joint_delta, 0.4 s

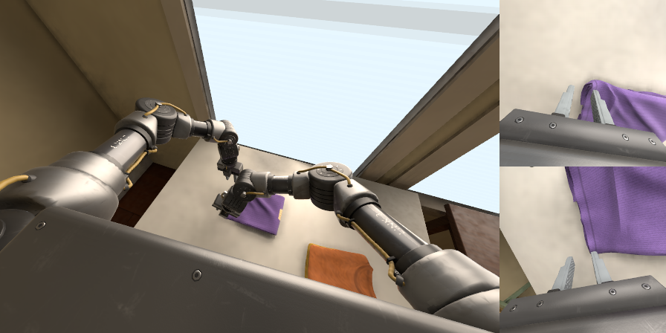R joints 61 -16 -110 75 -46 -28 -4, 358 203 66, 9 38 -92, -8 -92 -39, 32. L joints 75 21 -115 74 -59 -3 -40, 525 215 63, -5 0 -100, -10 -100 1, 32. Torso joints 877. Base. Head 14 54. Camera 121 19 783, 56 14 -81, 25 -97 0

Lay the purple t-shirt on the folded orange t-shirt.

R542522523590364491607499 L515468534539475499556500 B500500500
